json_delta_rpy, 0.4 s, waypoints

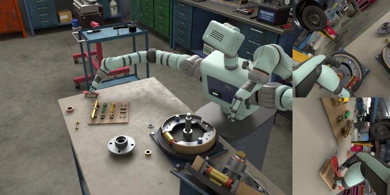R 546 -637 27, 34 -47 -82, 81 58 0, 6, tips 13 26 104, 14 53 105, 5 37 55. L 445 278 300, 0 1 -100, -100 0 0, 81, tips 13 10 103, 18 -89 104, 3 -90 105. Base. Camera 1151 668 814, -53 -68 -51, -77 63 -3

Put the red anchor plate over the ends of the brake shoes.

{"right": {"position": {"x": -17.7, "y": 58.5, "z": 34.2}, "rotation": {"roll": 0.1, "pitch": 0.1, "yaw": 10.7}, "grip": 0.00, "thumb": {"thumb_x": 1.0, "thumb_y": 12.9, "thumb_z": -4.0}, "index": {"index_x": 1.3, "index_y": -11.5, "index_z": -3.7}, "middle": {"middle_x": 0.0, "middle_y": 1.0, "middle_z": -2.0}}, "left": {"position": {"x": -0.4, "y": 0.4, "z": 0.0}}, "base": {"forward": 0.0, "left": -0.1, "turn_left": 0.0}}
